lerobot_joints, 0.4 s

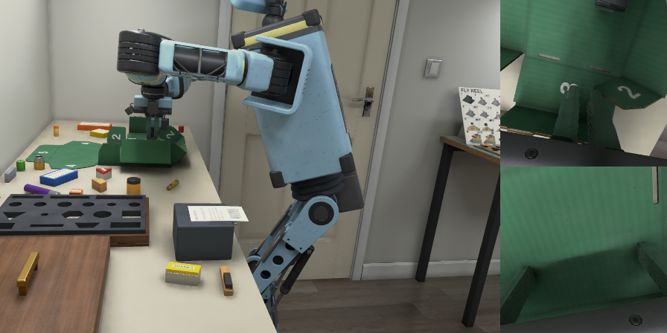R joints 105 13 -102 90 84 -77 58, 462 -10 15, 0 0 -100, 36 -93 0, 110. L joints 118 37 -103 118 90 -80 12, 410 136 102, 1 0 -100, -93 -37 0, 10. Torso joints 450. Base. Camera -108 1436 434, 15 -95 -28, -98 -18 9
{"right_j1.pos": 104.9, "right_j2.pos": 12.8, "right_j3.pos": -101.6, "right_j4.pos": 90.4, "right_j5.pos": 83.5, "right_j6.pos": -77.0, "right_j7.pos": 58.0, "right_grip.pos": 100, "left_j1.pos": 118.1, "left_j2.pos": 37.1, "left_j3.pos": -103.0, "left_j4.pos": 118.3, "left_j5.pos": 90.4, "left_j6.pos": -79.5, "left_j7.pos": 12.0, "left_grip.pos": 9, "t1.pos": 450.5, "forward.pos": 0.0, "left.pos": 0.0, "turn_left.pos": 0.0}

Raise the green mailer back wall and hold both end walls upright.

{"right_j1.pos": 103.6, "right_j2.pos": 12.5, "right_j3.pos": -102.4, "right_j4.pos": 89.3, "right_j5.pos": 82.7, "right_j6.pos": -75.9, "right_j7.pos": 57.3, "right_grip.pos": 100, "left_j1.pos": 117.8, "left_j2.pos": 37.5, "left_j3.pos": -101.6, "left_j4.pos": 107.6, "left_j5.pos": 93.3, "left_j6.pos": -81.0, "left_j7.pos": 0.7, "left_grip.pos": 65, "t1.pos": 449.3, "forward.pos": 0.0, "left.pos": -0.1, "turn_left.pos": 0.0}
